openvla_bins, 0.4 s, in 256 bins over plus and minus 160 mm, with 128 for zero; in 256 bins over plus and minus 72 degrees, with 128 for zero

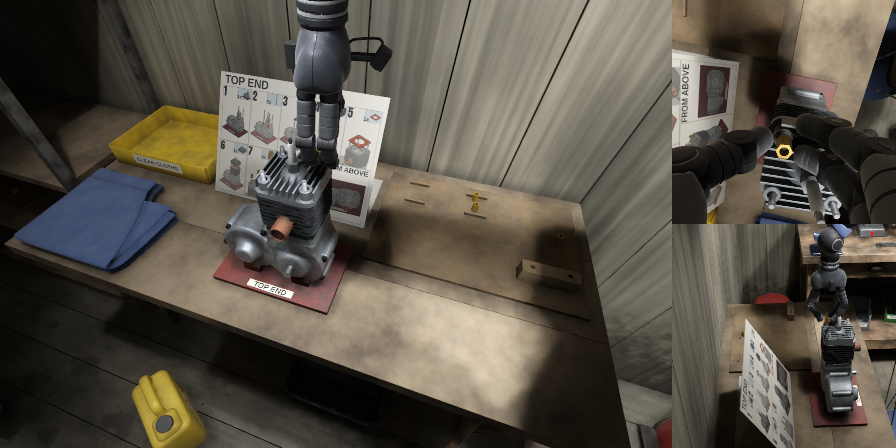R -16 -120 525, 0 68 73, -21 72 -66, 18, tips 0 -21 176, 15 19 178, -15 20 178. Base. Camera 606, 0 -68 -74

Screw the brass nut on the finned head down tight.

126 125 130 128 79 74 30 128 128 128 128 128 128 128 128 128 128 128 128
